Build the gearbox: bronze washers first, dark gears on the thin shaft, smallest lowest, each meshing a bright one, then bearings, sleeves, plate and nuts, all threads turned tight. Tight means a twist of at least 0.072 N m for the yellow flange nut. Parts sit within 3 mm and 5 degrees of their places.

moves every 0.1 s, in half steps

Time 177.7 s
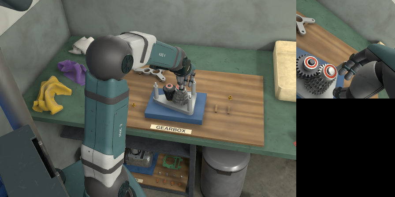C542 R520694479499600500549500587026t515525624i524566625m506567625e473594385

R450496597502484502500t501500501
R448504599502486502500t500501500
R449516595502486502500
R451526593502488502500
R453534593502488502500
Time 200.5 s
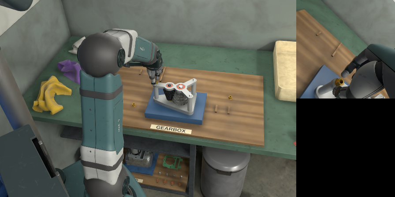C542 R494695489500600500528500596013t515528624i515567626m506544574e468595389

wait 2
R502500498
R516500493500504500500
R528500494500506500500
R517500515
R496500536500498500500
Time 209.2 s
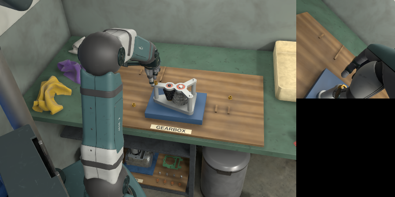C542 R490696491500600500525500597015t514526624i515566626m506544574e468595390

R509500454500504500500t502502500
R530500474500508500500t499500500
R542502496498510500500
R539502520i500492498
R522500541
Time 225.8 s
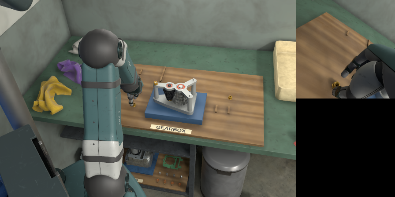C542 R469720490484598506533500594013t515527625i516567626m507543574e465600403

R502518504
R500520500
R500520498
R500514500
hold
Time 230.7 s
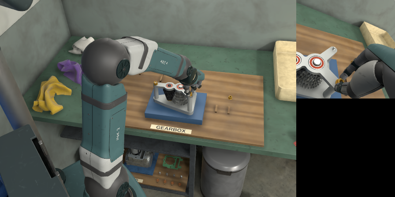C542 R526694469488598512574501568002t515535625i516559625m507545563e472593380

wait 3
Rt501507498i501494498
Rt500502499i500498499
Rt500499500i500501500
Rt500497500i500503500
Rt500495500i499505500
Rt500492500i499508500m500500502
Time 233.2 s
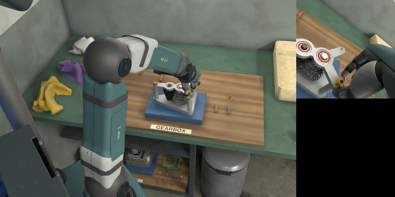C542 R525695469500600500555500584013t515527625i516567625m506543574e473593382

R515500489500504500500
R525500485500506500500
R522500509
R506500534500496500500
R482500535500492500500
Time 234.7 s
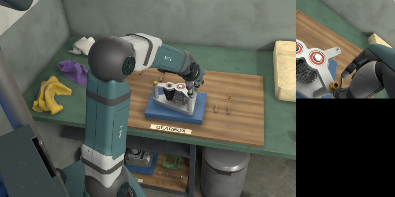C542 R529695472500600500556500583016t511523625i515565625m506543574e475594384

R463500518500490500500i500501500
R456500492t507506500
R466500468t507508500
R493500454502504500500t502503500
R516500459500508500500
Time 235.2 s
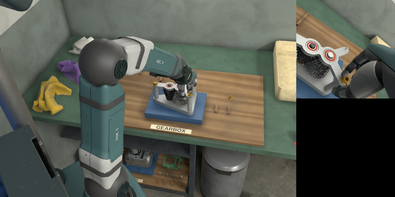C542 R522695467500600501554499584014t516528625i516570626m506543574e471593379

R537502484500510500500t499499500
R546502505500508502500
R534500530500502500500i500493499
R511500547498496500500i500498500
R484500537500492500500i499500500
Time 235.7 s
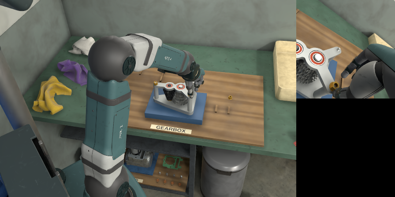C542 R529695472500600500556501583017t511523625i515565625m506543574e475594384

R463498516502490500500i500501500
R457500490t507506499
R466500468500498500500t507508499
R492500456500504500500t502503499
R516500459500508500500t499500500
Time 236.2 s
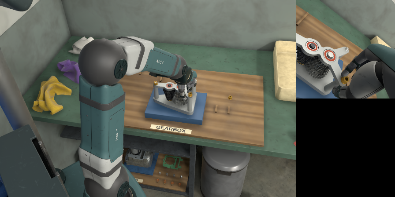C542 R522695467500600501554499584014t516528624i516571626m506543574e471593379

R535502484500510500500
R546502505498508502500i499493499
R534500530500502500500i500493499
R511502547500496500500i500498500
R484500537500492500500
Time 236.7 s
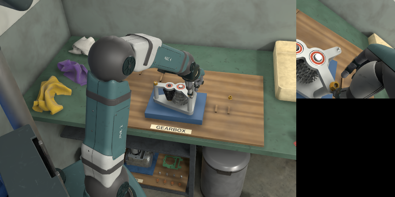C542 R529695472500600500556500583016t511523624i515566625m506543574e475594384

R463498518500490500500
R456500492t507506500
R466500468t508507500
R492500456502504500500t503503500
R516500459500508500500t500501500
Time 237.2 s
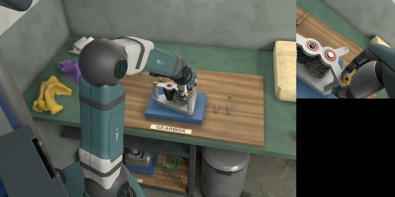C542 R522695467500600501554499584014t517528625i516570626m506543574e471593379

R537502484498510500500t499499500
R546502501498508502500t499499500
R534500508t499499500i500493499
R514500505500502500500i500498500
Ri500500499
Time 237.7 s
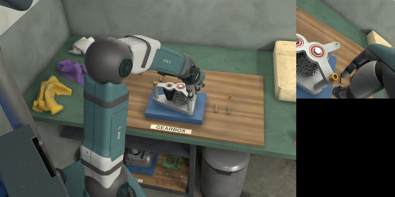C542 R529695467500600500558500581012t515527625i515565626m506543574e473593381

Ri500501500
hold
hold
R501500522500496500500
R498500544500494500500
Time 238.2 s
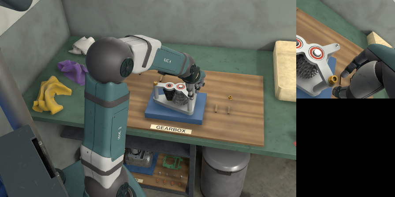C542 R529695469500600500557500582013t515527625i515566626m506543574e474594382

R482500541500492500500
R463500520502490500500
R456500494t507506500
R464500472t508508499
R488500455500504500500t503504499
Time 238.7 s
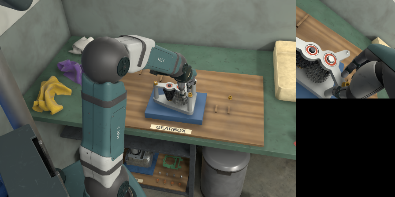C542 R521695469500600500553500585012t516528624i515566626m506543574e472593381

R512500457500508500500t500501500
R533500482500508500500t499499500
R546502501498508500500
R537500524i499493498
R518502543500498500500i500498499
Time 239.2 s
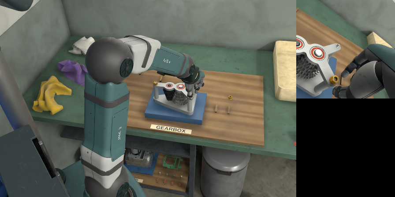C542 R529695469500600500557500582012t516528624i515566625m506543574e474593382

R490500539500492500500
R469500524500490500500
R458500500500492500500t505505500
R461500478t507508500
R482500457502502500500
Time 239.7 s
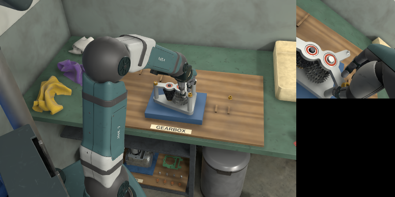C542 R522695470500600500552500585012t516527625i516566625m506543574e472593382

R507498454502508500500t500501500
R529500476500510500500
R544502496498508502500
R541502520i499492499
R524500541500498500500
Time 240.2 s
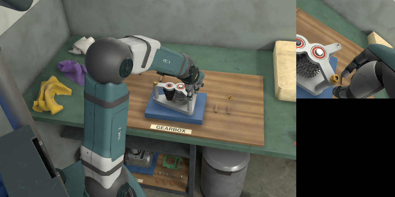C542 R529695469500600500557500582012t515528625i515566625m506543574e473593382

R496500542500494500500i500499500
R472500526500492500500
R460500504502492500500i500501500
R459500482502494498500t508508499
R478500461500500500500
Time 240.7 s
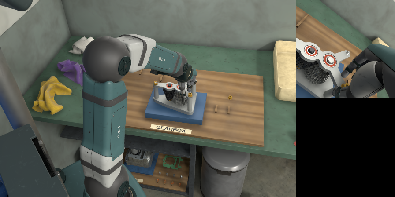C542 R522695470501600500552499585012t515528624i515566625m506543574e472593382

R501498454500506500500t501501499
R526500471500510500500t499499500
R543502490500510500500
R543502514i500492499
R528500538498500500500
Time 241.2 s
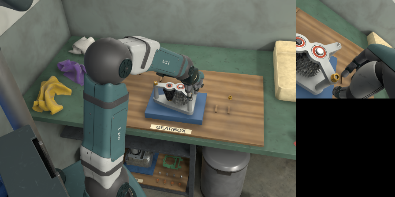C542 R529695468500600501557499582013t515527624i515566625m506543574e473593381

R502500544498494500500i500499500
R478500533500492500500
R460500508502492500500
R455500487502494500500t508507500
R472500464500500500500t507508499
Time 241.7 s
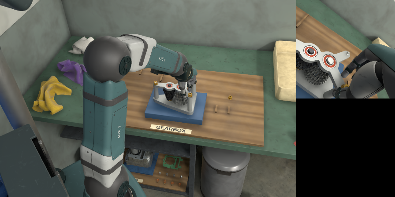C542 R523696472500600500552500585014t514526624i515566625m506543574e473593383

R497500452500506500500t502502500
R522500465500508500500t499500500
R539500486500510500500
R543502510i500492499
R534502534i500494499
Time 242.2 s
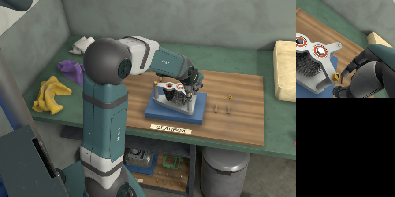C542 R527695466500600501557499582013t515528624i515567625m506543574e473593381

R508500544498496500500i500498500
R482500537500492500500i499500500
R463498514500490498500t503502500i500501500
R456500496500492498500t508506500
R468500492t508508499
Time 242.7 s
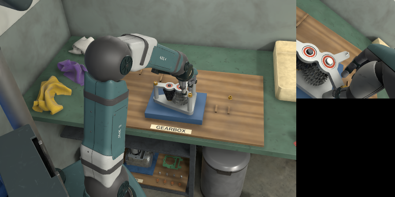C542 R522696472500600500552500586014t515526625i515566625m506543574e473594383

Rt502503499
hold
R498500500500500500500t499499500
R498500496
R499500478500502500500
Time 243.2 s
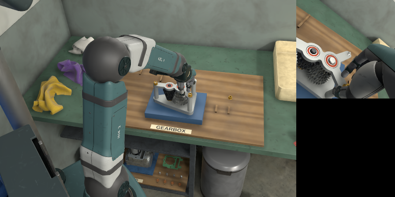C542 R522696471500600500552500586012t516528624i516566625m506543574e472593382

R500500460500506500500
R518498461500508500500
R537500480500510500500
R546502505i499494499
R539500526i499493499
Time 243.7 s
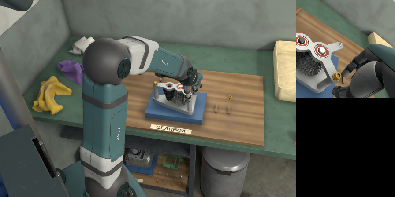C542 R527696466500600500557500582013t516528624i516568626m506543574e472593380

R514500543500498500500i499498500
R488502541500492500500
R467500520500490500500t501501500
R456500498500492500500t506506500
R465500474502498500500t506508500
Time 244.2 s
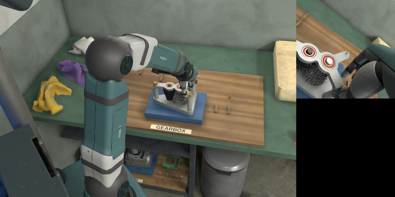C542 R522696472500600500552500585014t515526625i515567626m506543574e473594384

R484500455502504500500
R510500459500508500500t500501500i501497499
R530500474498510500500t499499500
R540500500i502490498
R539502524i501491499
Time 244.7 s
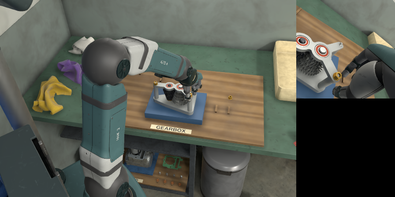C542 R528696467500600500557500582012t515528625i516566625m506543574e472593380

R518502541500498500500i500497500
R494500544500494500500i500501501
R469498524500492500500i499502500
R456500504500492500500t506505499
R461500478t508508499
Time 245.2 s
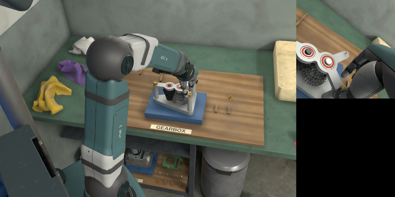C542 R523696472500600500552500585014t514526624i515565625m506543574e474594384

R478500457502502500500i500501500
R504498456502508500500t500501500
R526500467500510500500i501493499
R538502496498508500500i501491499
R541502518i501490498
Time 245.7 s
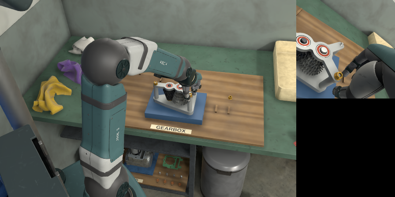C542 R527696466500600500557500582012t515528624i515567625m506543574e472593380

R524500539500498500500i501495499
R500500544500494500500i500501500
R474500529500492500500
R460498508500492500500
R459500484t508507499
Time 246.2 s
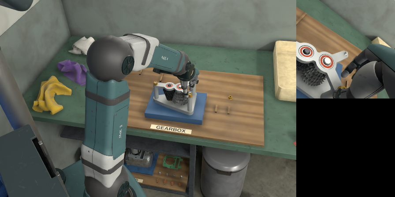C542 R523696472500600500552500585014t514525625i516566625m506543574e474594384

R474500462t505506499
R500500456500506500500t501501500
R520500463500510500500i500493499
R535500488500510500500i501490499
R541500514i501490498
